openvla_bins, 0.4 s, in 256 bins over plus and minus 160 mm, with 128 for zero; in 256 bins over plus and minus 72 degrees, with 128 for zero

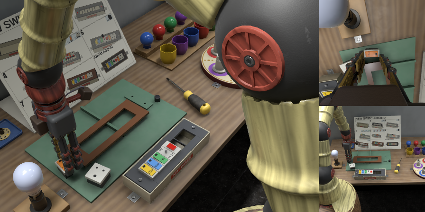R -223 127 891, 1 73 69, -68 -50 54, 43. Camera 1533, -1 -73 -68

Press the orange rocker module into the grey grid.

148 98 106 128 127 127 65
